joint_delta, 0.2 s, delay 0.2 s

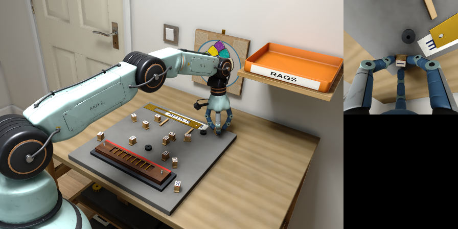R joints 33 66 36 -4 70 -35, 548 -421 48, -7 -13 -99, 100 6 -8, 31, tips 0 -24 147, 20 12 146, -20 12 146. Torso joints 272. Base. Camera -491 -450 739, 83 18 -53, 23 -97 4

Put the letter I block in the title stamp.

R500499502501497501490t500506500i496497500m504497500 B500500500
